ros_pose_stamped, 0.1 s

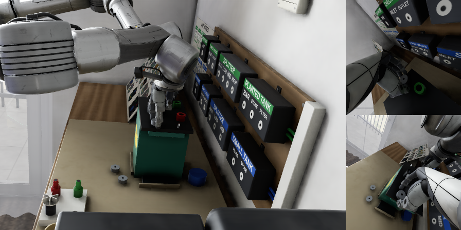R 641 -93 224, 1 -1 -100, 0 100 -1, 30, tips 15 27 135, 26 74 135, 7 74 135, -11 43 72. L 704 96 223, 0 -1 -100, -34 -94 1, 30, tips 15 -27 134, 25 -74 135, 7 -73 135, -11 -43 71. Base. Camera 516 -941 623, 18 90 -40, 98 -13 14
right_pose: {position: {x: 0.6411, y: -0.0931, z: 0.2245}, orientation: {x: 0.000, y: 1.000, z: -0.004, w: 0.006}}
right_gripper: {position: 0.0303}
right_thumb: {thumb_x: 0.0147, thumb_y: 0.0271, thumb_z: 0.1346}
right_index: {index_x: 0.0256, index_y: 0.0735, index_z: 0.1352}
right_middle: {middle_x: 0.0070, middle_y: 0.0737, middle_z: 0.1350}
right_ring: {ring_x: -0.0111, ring_y: 0.0430, ring_z: 0.0716}
left_pose: {position: {x: 0.7043, y: 0.0962, z: 0.2234}, orientation: {x: 0.985, y: -0.174, z: 0.002, w: 0.005}}
left_gripper: {position: 0.0302}
left_thumb: {thumb_x: 0.0147, thumb_y: -0.0272, thumb_z: 0.1339}
left_index: {index_x: 0.0252, index_y: -0.0738, index_z: 0.1351}
left_middle: {middle_x: 0.0070, middle_y: -0.0734, middle_z: 0.1354}
left_ring: {ring_x: -0.0106, ring_y: -0.0434, ring_z: 0.0710}
base: {forward: 0.0000, left: 0.0000, turn_left: 0.000}

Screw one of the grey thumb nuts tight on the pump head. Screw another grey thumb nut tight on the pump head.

right_pose: {position: {x: 0.6397, y: -0.0928, z: 0.2224}, orientation: {x: -0.162, y: 0.987, z: -0.002, w: -0.002}}
right_gripper: {position: 0.0301}
right_thumb: {thumb_x: 0.0148, thumb_y: 0.0273, thumb_z: 0.1347}
right_ring: {ring_x: -0.0111, ring_y: 0.0434, ring_z: 0.0712}
left_pose: {position: {x: 0.7031, y: 0.0966, z: 0.2245}, orientation: {x: 1.000, y: -0.011, z: 0.000, w: 0.000}}
left_gripper: {position: 0.0295}
left_thumb: {thumb_x: 0.0149, thumb_y: -0.0278, thumb_z: 0.1336}
left_index: {index_x: 0.0252, index_y: -0.0733, index_z: 0.1354}
left_middle: {middle_x: 0.0070, middle_y: -0.0733, middle_z: 0.1354}
left_ring: {ring_x: -0.0106, ring_y: -0.0434, ring_z: 0.0711}
base: {forward: -0.0001, left: 0.0001, turn_left: 0.000}
